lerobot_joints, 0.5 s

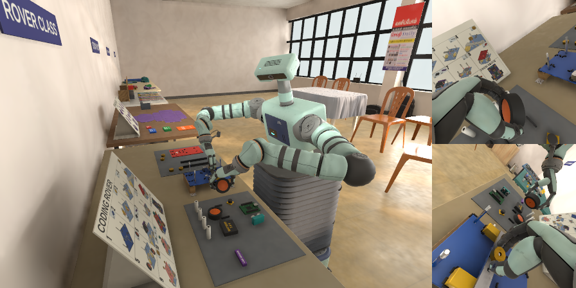R joints 86 49 -64 106 108 -68 7, 490 -4 80, 0 -1 -100, 11 99 -1, 25, tips 13 21 104, 20 59 105, 6 59 105. L joints 52 84 -31 121 95 -62 64, 522 231 116, -7 -34 -94, -98 20 0, 50, tips 13 -8 105, 20 -71 105, 5 -71 105. Torso joints 136. Base. Camera 793 921 560, -31 -88 -35, -94 34 -1
{"right_j1.pos": 86.3, "right_j2.pos": 49.1, "right_j3.pos": -63.9, "right_j4.pos": 106.4, "right_j5.pos": 108.0, "right_j6.pos": -67.6, "right_j7.pos": 7.3, "right_grip.pos": 31, "right_thumb_x.pos": 12.5, "right_thumb_y.pos": 20.8, "right_thumb_z.pos": 104.4, "right_index_x.pos": 20.3, "right_index_y.pos": 58.6, "right_index_z.pos": 104.9, "right_middle_x.pos": 5.5, "right_middle_y.pos": 58.9, "right_middle_z.pos": 104.8, "left_j1.pos": 51.5, "left_j2.pos": 84.2, "left_j3.pos": -31.1, "left_j4.pos": 121.0, "left_j5.pos": 94.9, "left_j6.pos": -61.7, "left_j7.pos": 63.8, "left_grip.pos": 62, "left_thumb_x.pos": 12.7, "left_thumb_y.pos": -8.5, "left_thumb_z.pos": 104.5, "left_index_x.pos": 19.7, "left_index_y.pos": -70.8, "left_index_z.pos": 105.4, "left_middle_x.pos": 4.9, "left_middle_y.pos": -70.7, "left_middle_z.pos": 105.3, "t1.pos": 136.1, "forward.pos": 0.0, "left.pos": 0.0, "turn_left.pos": 0.0}

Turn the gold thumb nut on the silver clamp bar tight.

{"right_j1.pos": 87.7, "right_j2.pos": 40.3, "right_j3.pos": -61.3, "right_j4.pos": 88.8, "right_j5.pos": 137.8, "right_j6.pos": -90.1, "right_j7.pos": -32.9, "right_grip.pos": 23, "right_thumb_x.pos": 12.8, "right_thumb_y.pos": 24.0, "right_thumb_z.pos": 103.8, "right_index_x.pos": 20.1, "right_index_y.pos": 54.0, "right_index_z.pos": 104.9, "right_middle_x.pos": 5.5, "right_middle_y.pos": 54.9, "right_middle_z.pos": 104.8, "left_j1.pos": 51.7, "left_j2.pos": 84.3, "left_j3.pos": -31.1, "left_j4.pos": 121.3, "left_j5.pos": 94.8, "left_j6.pos": -61.9, "left_j7.pos": 64.1, "left_grip.pos": 43, "left_thumb_x.pos": 14.7, "left_thumb_y.pos": -22.5, "left_thumb_z.pos": 103.5, "left_index_x.pos": 19.0, "left_index_y.pos": -62.3, "left_index_z.pos": 105.1, "left_middle_x.pos": 4.9, "left_middle_y.pos": -64.2, "left_middle_z.pos": 104.3, "t1.pos": 136.1, "forward.pos": 0.0, "left.pos": -0.1, "turn_left.pos": 0.0}
